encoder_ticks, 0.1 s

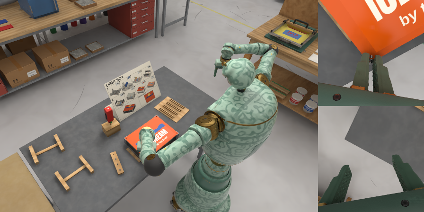R joints 131 76 -115 134 -112 112 -114, 320 -312 310, -1 1 -100, 72 69 0, 66. L joints 71 88 -101 124 -132 75 -26, 289 407 83, -1 0 -100, -72 -69 1, 8. Torso joints 393. Base. Camera -235 899 1305, 46 -50 -73, -70 -72 5
3542,2910,735,3572,768,3317,754,66,2861,3048,901,3458,547,2897,1756,8,393,0,0,2048

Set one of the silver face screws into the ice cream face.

3541,2908,735,3572,769,3316,755,66,2860,3043,901,3451,548,2896,1753,0,393,0,0,2048
